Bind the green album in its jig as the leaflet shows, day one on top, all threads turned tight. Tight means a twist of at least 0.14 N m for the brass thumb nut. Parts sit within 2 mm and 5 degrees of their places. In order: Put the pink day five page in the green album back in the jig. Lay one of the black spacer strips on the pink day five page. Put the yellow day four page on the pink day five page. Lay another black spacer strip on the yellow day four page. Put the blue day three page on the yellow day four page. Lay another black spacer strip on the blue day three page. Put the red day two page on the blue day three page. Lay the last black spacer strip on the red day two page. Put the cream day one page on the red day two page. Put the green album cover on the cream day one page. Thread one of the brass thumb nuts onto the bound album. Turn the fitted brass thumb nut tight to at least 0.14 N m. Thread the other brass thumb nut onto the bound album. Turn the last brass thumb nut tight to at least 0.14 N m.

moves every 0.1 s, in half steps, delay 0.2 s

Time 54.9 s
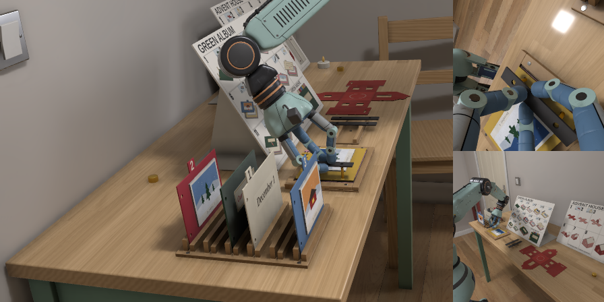C521 R536616526556581482425559529011t500489643i514504644m485505644e575526560

R500512500
R500514500
R500514500
R500512500
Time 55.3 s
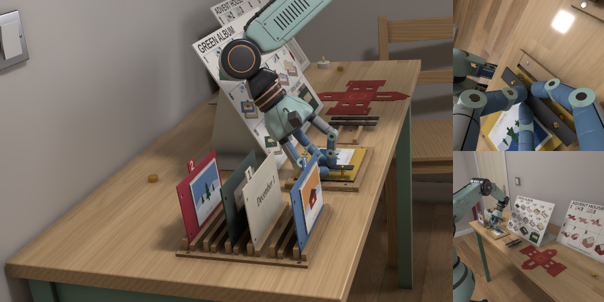C521 R536617526556581482425559529011t500490643i514504644m485505644e575527560

R500510500
hold
hold
hold
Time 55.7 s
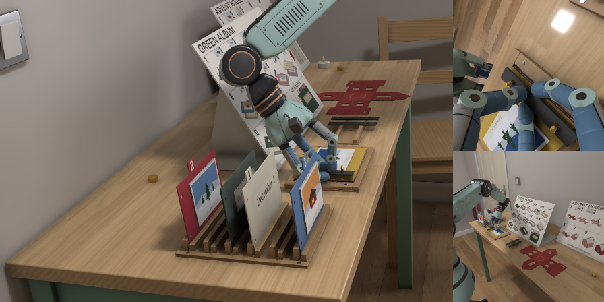C521 R536620526556581482425559529011t500489643i514504644m485505644e575529560

Rt500499500i492499497m508499497
Rt500493502i498503500m502503500
Rt500487504i506507502m495507502
Rt500486504i508508502m492508503
Rt500491502i508508501m491509503
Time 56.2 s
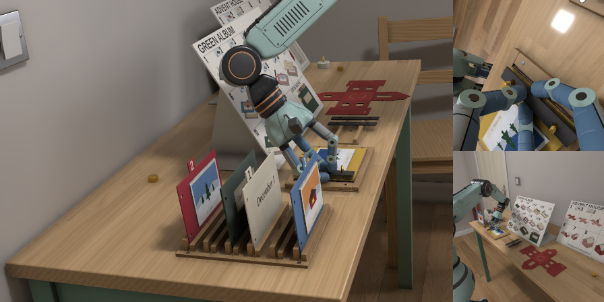C521 R536620526556581482425559529013t500488643i515504645m485504644e575529560

Rt500494501i507507501m491510503
Rt500494501i506507501m491511503
Rt500493501i505507502m492512503
Ri505507502m492512503
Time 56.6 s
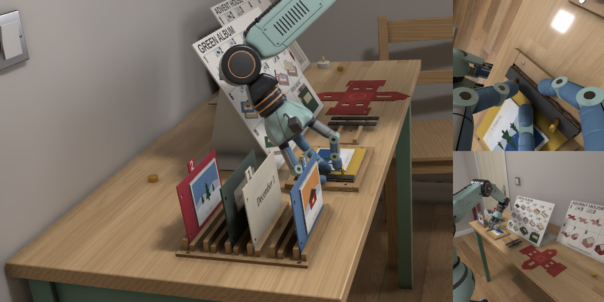C521 R536620526556581482425559529026t500478646i520509645m482507644e575529560

Rt500493502m492512504
R503506499t500493502i504507502m493513504
R503506499m493513504
R503506499t500493503i504506503m493513505
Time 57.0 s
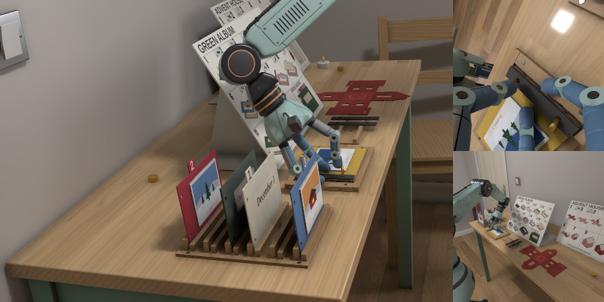C521 R536619526556581482425559529033t500476645i523512645m478510645e575529560

Rt500493503m493514504
Rt500492503
R504508500i503505502
R504506500m493514504
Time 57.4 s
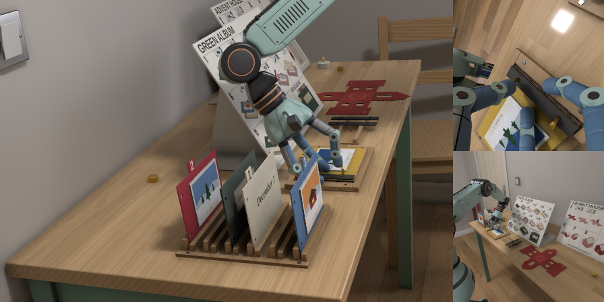C521 R536619526556581482425559529035t500475646i523514646m478511646e575528560

R504504500m493514504
R503500499t500491502i502504501
R503494499t500501500m493513503
R503482499497498501500t500515499i495495500m503499501
